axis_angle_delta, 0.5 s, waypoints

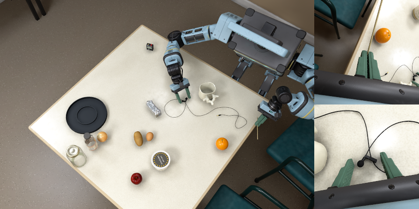R 528 -261 16, 25 56 -79, 91 -41 0, 58. L 533 190 189, 56 -18 -81, 11 -95 28, 1. Base. Camera 1403 190 1680, -39 -30 -87, -57 82 -3

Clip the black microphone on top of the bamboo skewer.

right position: 0.0 0.0 0.2; rotation: -0.46 0.28 -0.84 0.5; gripper: 1.8
left position: 0.1 0.0 -0.1; rotation: 0.13 0.98 0.17 0.4; gripper: 0.0
base: 0.0 0.0 0.0
